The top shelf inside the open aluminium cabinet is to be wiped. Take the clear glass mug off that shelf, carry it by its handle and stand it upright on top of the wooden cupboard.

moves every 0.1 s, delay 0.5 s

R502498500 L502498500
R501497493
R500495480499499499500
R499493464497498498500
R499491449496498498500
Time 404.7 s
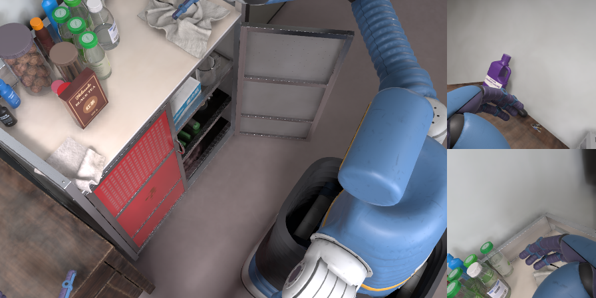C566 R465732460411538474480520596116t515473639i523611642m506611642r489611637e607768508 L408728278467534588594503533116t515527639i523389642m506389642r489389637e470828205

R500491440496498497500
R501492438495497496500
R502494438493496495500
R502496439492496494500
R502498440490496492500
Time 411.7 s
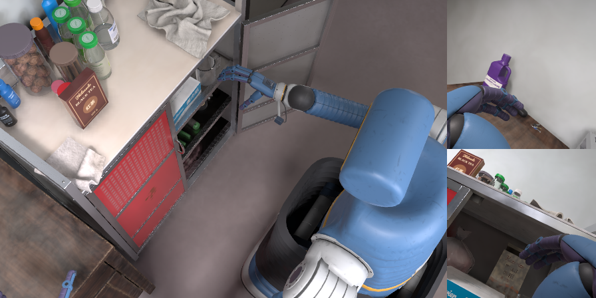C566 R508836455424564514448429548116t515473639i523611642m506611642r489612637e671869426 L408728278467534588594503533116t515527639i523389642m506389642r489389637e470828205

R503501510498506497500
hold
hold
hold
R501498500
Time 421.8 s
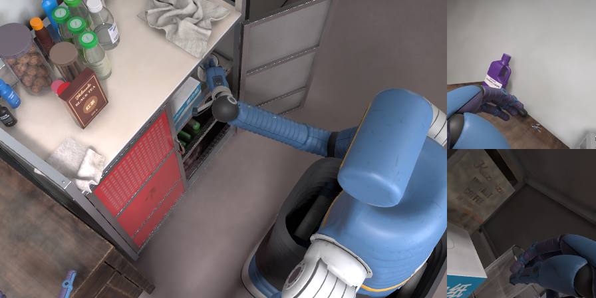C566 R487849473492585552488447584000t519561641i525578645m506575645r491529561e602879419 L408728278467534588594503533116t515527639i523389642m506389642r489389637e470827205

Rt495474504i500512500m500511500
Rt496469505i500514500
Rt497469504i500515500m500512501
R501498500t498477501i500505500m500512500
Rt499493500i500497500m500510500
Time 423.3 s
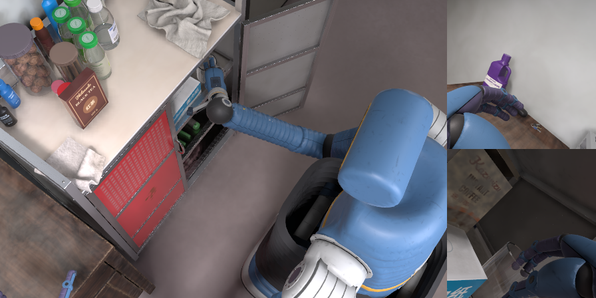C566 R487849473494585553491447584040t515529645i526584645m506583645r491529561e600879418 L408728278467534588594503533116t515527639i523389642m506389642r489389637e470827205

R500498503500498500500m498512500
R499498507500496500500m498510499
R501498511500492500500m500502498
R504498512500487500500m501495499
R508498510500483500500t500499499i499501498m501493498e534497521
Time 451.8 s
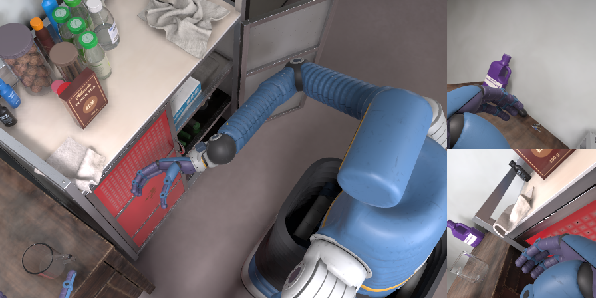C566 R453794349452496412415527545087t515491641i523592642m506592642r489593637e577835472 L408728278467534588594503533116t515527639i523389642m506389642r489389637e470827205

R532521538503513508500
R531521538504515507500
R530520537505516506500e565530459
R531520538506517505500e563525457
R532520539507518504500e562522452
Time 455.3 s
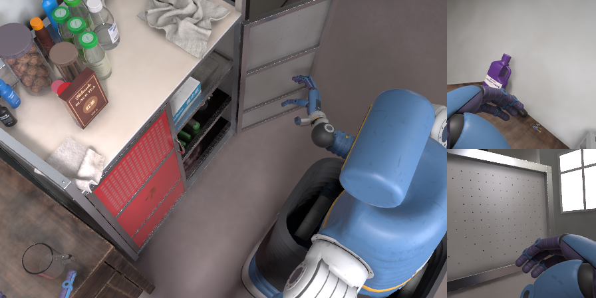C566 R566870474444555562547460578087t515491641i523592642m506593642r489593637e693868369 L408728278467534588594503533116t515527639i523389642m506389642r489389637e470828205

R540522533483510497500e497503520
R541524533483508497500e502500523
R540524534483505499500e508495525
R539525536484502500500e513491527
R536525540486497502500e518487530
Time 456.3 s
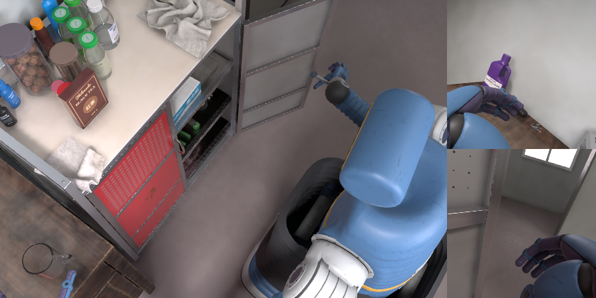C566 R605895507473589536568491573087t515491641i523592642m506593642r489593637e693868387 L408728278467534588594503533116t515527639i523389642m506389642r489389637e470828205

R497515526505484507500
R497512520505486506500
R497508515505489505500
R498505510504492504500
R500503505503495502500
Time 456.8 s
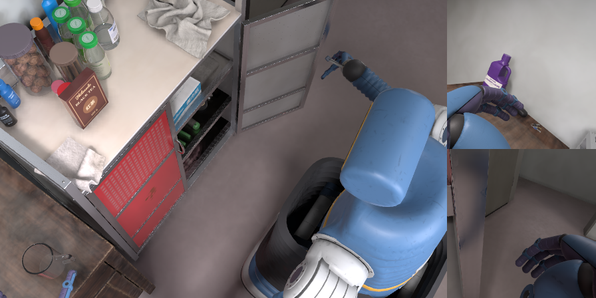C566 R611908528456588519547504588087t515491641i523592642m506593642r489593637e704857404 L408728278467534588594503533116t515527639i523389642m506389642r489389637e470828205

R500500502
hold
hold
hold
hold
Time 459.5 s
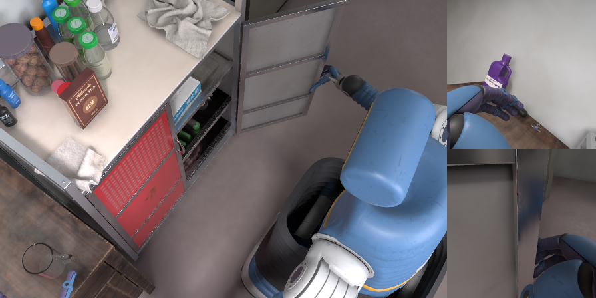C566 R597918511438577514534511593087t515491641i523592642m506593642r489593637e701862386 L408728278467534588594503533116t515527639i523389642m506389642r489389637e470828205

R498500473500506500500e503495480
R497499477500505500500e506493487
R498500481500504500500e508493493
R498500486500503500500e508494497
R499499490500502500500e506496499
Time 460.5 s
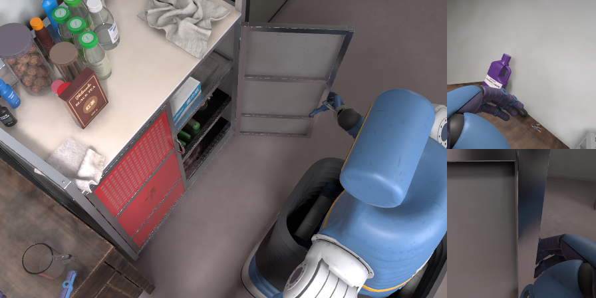C566 R597918483442577528554510583087t515491641i523592642m506593642r489593637e699863359 L408728278467534588594503533116t515527639i523389642m506389642r489389637e470828205

R507499501e512493507
R515499501e520488508
R525499500e522484502
R531498499e522481495
R533494497e522478491
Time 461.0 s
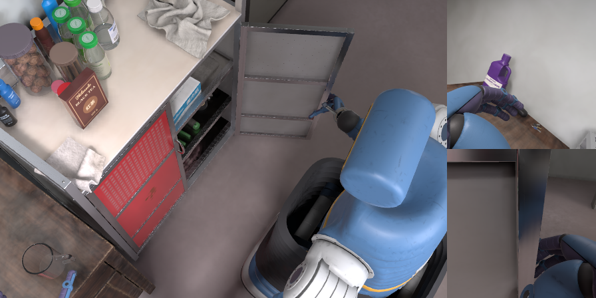C566 R597918482443577528555511583087t515491641i523592642m506593642r489593637e699862359 L408728278467534588594503533116t515527639i523389642m506389642r489389637e470828205

R533492494e522477489
R532491492e522477487
R531491491e521477487
R526492493e516480489
R518494495e511485492
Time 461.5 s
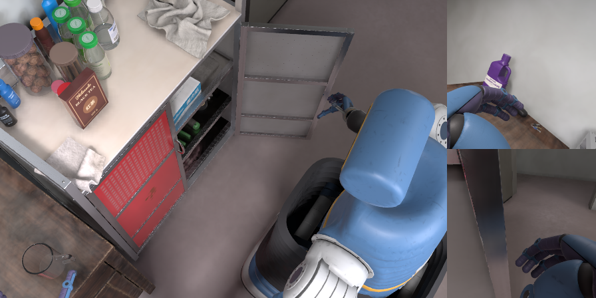C566 R610918482442577528554511583087t515491641i523592642m506593642r489593637e710853359 L408728278467534588594503533116t515527639i523389642m506389642r489389637e470828205

R509496497
R504499499
hold
hold
hold
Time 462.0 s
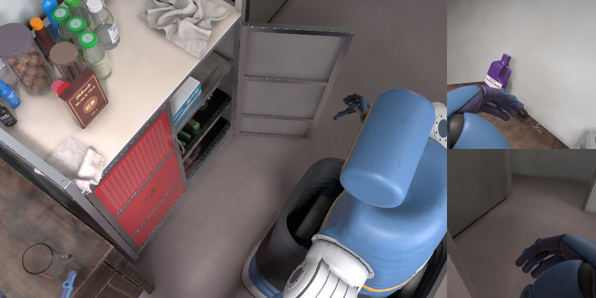C566 R624914479442577528554511583087t515491641i523592642m506593642r489593637e720842354 L408728278467534588594503533116t515527639i523389642m506389642r489389637e470828205

hold
hold
hold
R500500501
hold
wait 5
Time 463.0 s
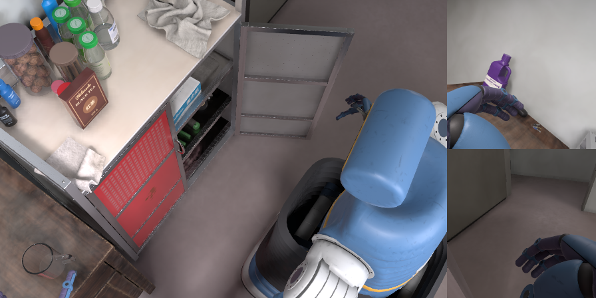C566 R624914479442577528555511583087t515491641i523592642m506593642r489593637e720842353 L408728278467534588594503533116t515527639i523389642m506389642r489389637e470828205

hold
hold
hold
hold
hold
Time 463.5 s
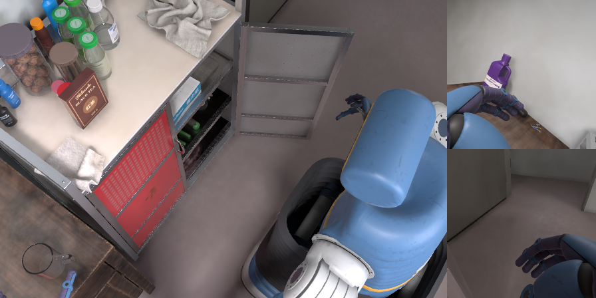C566 R624914479442577528555511583087t515491641i523592642m506593642r489593637e720842353 L408728278467534588594503533116t515527639i523389642m506389642r489389637e470828205

hold
hold
hold
hold
hold
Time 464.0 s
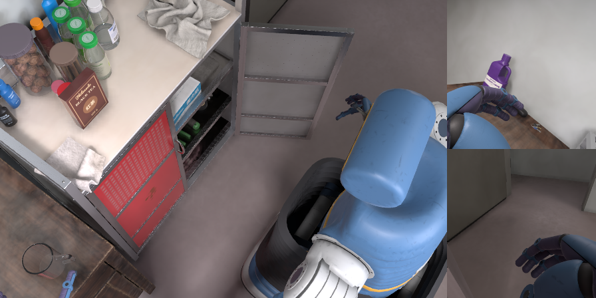C566 R624914479442577528555511583087t515491641i523592642m506593642r489593637e720842353 L408728278467534588594503533116t515527639i523389642m506389642r489389637e470828205

done
